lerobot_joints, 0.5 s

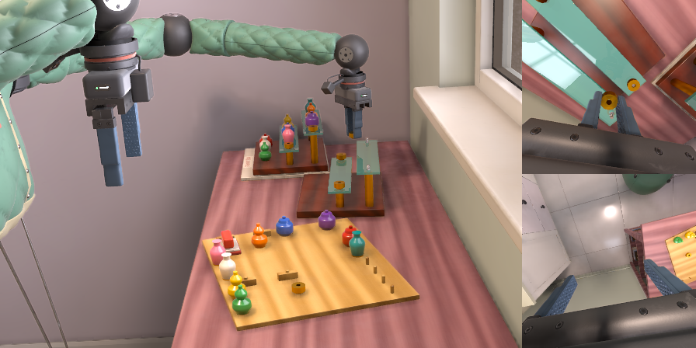R joints 145 87 -121 123 -75 108 -143, 524 -525 1181, 0 0 -100, 0 100 0, 110. L joints 87 56 -93 80 90 -84 50, 880 505 913, 0 0 -100, -44 90 0, 24. Torso joints 641. Base. Camera 755 -1461 1463, -6 95 -31, 100 4 -7
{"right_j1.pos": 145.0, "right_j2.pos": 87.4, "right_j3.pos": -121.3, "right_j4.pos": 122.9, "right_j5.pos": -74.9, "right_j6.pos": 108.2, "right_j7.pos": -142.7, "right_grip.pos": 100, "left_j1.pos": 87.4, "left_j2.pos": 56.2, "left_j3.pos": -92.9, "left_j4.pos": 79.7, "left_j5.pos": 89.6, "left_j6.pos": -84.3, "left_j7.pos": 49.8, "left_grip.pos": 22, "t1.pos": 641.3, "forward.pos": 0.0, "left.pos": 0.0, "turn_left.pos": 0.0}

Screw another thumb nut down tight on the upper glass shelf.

{"right_j1.pos": 144.9, "right_j2.pos": 87.6, "right_j3.pos": -121.4, "right_j4.pos": 123.1, "right_j5.pos": -75.2, "right_j6.pos": 108.1, "right_j7.pos": -142.7, "right_grip.pos": 100, "left_j1.pos": 87.1, "left_j2.pos": 53.4, "left_j3.pos": -92.5, "left_j4.pos": 70.5, "left_j5.pos": 90.1, "left_j6.pos": -84.4, "left_j7.pos": 50.8, "left_grip.pos": 16, "t1.pos": 643.3, "forward.pos": -0.1, "left.pos": 0.0, "turn_left.pos": 0.0}
